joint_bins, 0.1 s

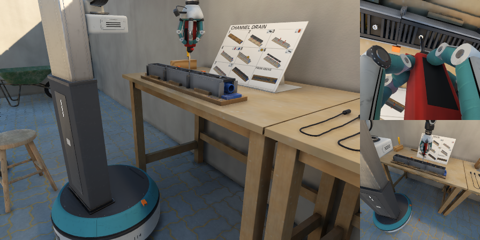R joints 57 22 117 5 43 -100, 319 -375 1071, 3 6 -100, 77 64 6, 40, tips 0 -21 144, 26 -9 145, 23 25 148, -12 26 145, -14 -13 142. Torso joints 823. Base. Camera -493 -1157 1100, 65 68 -34, 72 -69 -1

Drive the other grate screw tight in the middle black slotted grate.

128 129 128 128 127 128 40 128 128 128 128 128 128 128 128 128 128 128 128 128 128 128 128 128 128 128
